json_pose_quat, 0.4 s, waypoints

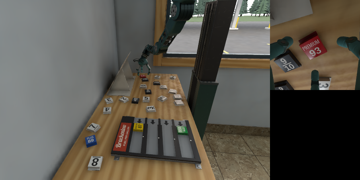R 331 -398 45, 0 0 -100, -71 -71 0, 97, tips 0 -57 153, 49 28 152, -49 28 152. Base. Camera 227 975 573, 12 -88 -47, -99 -13 -1
{"arm": {"position": [0.331, -0.398, 0.045], "rotation": [0.002, 0.924, -0.382, 0.001], "gripper": 0.097, "thumb": [0.000, -0.057, 0.153], "index": [0.049, 0.028, 0.152], "middle": [-0.049, 0.028, 0.152]}, "base": [0.000, 0.000, 0.000]}

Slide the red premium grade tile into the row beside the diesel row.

{"arm": {"position": [0.332, -0.397, 0.021], "gripper": 0.068, "thumb": [0.000, -0.041, 0.152], "index": [0.035, 0.021, 0.152], "middle": [-0.035, 0.021, 0.152]}}
